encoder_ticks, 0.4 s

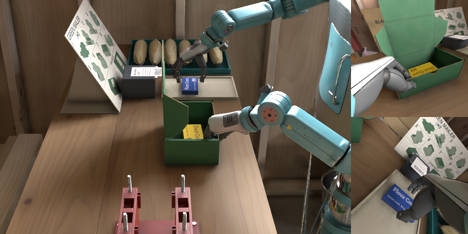R joints 31 59 -40 102 38 -56 39, 502 -360 42, 0 0 -100, 100 -3 0, 66, tips 15 7 124, 21 88 125, 4 88 125. L joints 6 13 -22 120 17 -64 41, 442 68 63, 9 -54 -84, -100 -5 -7, 0, tips 15 -41 124, 17 -53 124, 4 -53 125. Torso joints 354. Base. Camera 565 1239 772, -1 -88 -48, -100 1 0
2398,2723,1595,3212,2485,1412,2496,66,15,7,124,21,88,125,4,88,125,2120,2200,1800,3412,2236,1321,2517,0,15,-41,124,17,-53,124,4,-53,125,354,0,0,2048

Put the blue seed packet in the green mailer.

2382,2703,1590,3188,2455,1431,2508,58,15,11,124,21,85,125,4,85,125,2120,2200,1800,3411,2235,1322,2517,0,16,-66,113,19,-37,117,5,-43,119,354,0,0,2048
